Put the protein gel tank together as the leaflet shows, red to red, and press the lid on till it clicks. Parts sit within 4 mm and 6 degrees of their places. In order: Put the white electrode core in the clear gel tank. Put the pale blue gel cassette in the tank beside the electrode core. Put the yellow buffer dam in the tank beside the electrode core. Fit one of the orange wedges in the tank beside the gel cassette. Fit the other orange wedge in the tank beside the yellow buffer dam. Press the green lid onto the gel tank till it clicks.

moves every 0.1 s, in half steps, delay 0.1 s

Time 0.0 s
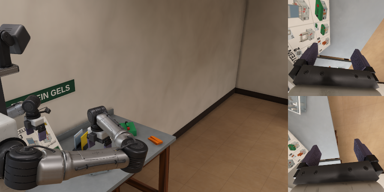C522 R449692546500600500581500441094e491653477 L363693577500600500581500441094e288679570

hold
R500494500 L500494500
R500482500e500482500 L500482500e500482500
R500464500e500464500 L500464500e500464500
R502452501e500454500 L502452501e502454501
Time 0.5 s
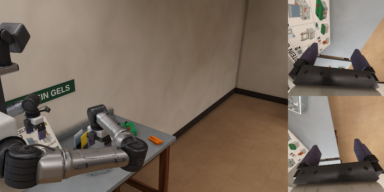C522 R449689546500600500581500441094e491651477 L363690577500600500581500441094e288677570

R500450500e500454500 L500450500e503456503
R500454500e500456500 L500454500e502458501
R500460500e500460500 L500460500e500458500
R500466500e500462500 L500466500e498460499
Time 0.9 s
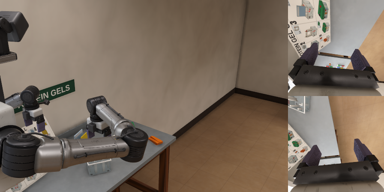C522 R449679546500600500581500441094e491641477 L363680577500600500581500441094e288667571

R500476500e498470499 L500478500e495468496
R500492500
hold
hold
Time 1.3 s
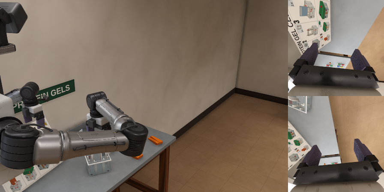C522 R449675546500600500581500441094e491635477 L363676577500600500581500441094e288661570

hold
hold
L522498514509500492500e504486511
L547498528522500484500e510470522
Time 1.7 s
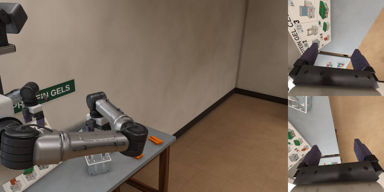C522 R449675546500600500581500441094e491635477 L365676578502600502581500441094e288660571

L567496539528500480500e516462527
L577492543534500476500e526470525
L579474537530500478500e545488521
L577452527522500484500
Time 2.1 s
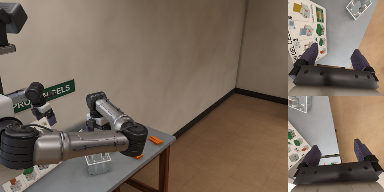C522 R449675546500600500581500441094e491635477 L378674586516596522581500442094e292655575

L566428515509500492500e566472531
L551412502500500500500e560432541
L542406497495500503500e553408543
L541404496493500505500e552400537
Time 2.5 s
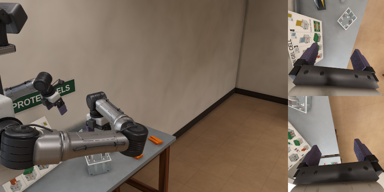C522 R449675546500600500581500441094e491635477 L391658588520594527581500442094e305647582

L541406493492500506500e548392531
L541404493490502505500e544388522
L538404490492500503500e542390513
Re501498498 L536402486493500505500e541388504
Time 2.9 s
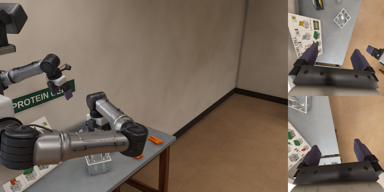C522 R449675546500600500581500441094e491636477 L400637587516596521581500441094e316624589

L534402479492500506500e538382496
L529404475492500506500e535386488
L526402470490500505500e531386479
L523406464489500506500e528388471
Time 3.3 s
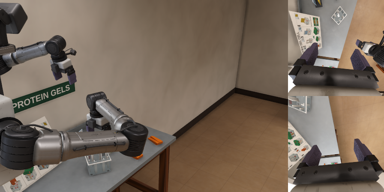C522 R449675546500600500581500441094e491635477 L407616582511598516581500442094e325599588

L517408456491500508500e526398467
L512410450491500508500e522408463
L507410443489500506500e520412459
L504414440489500506500e517418456
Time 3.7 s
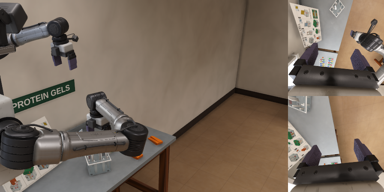C522 R449675546500600500581500441094e491635477 L411595572505600508581500442094e330576581

L503422444492500506500e514424454
L502430452492502506500e509430453
L502446462493502505500e507446458
L503464476496500502500e507468474
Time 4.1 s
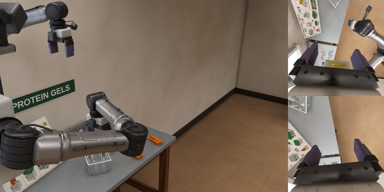C522 R449675546500600500581500441094e491635477 L411579560501600501581500441094e333559571

L502484489
hold
hold
L500500500
hold
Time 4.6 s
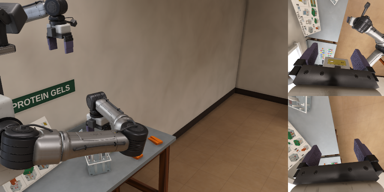C522 R449675546500600500581500441094e491635477 L411576558500600500581500441094e334555568

B503500503
B509500509
B516500516
B523499523
B529498529
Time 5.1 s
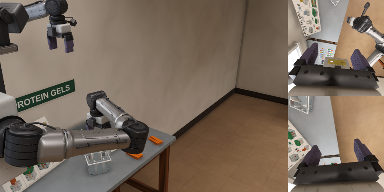C522 R448675551500600500582500443094e492635483 L411576562500600500582500443094e333555570

B535498534
B541497539
B547495545
B552492549
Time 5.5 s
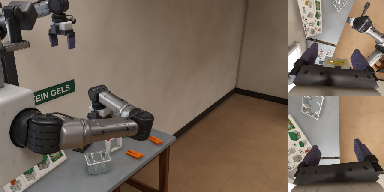C522 R447675572500600500588500452094e498635508 L409576579500600500588500452094e331555578

B556490553
B560487557
B563483560
B564480562
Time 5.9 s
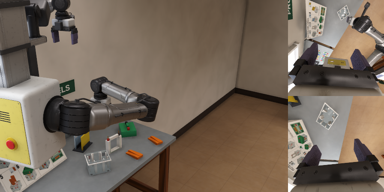C522 R444675602500600500594500467094e504635548 L405576603500600500594500467094e328555590

B565476564
B565472564
B565469564
B563466564
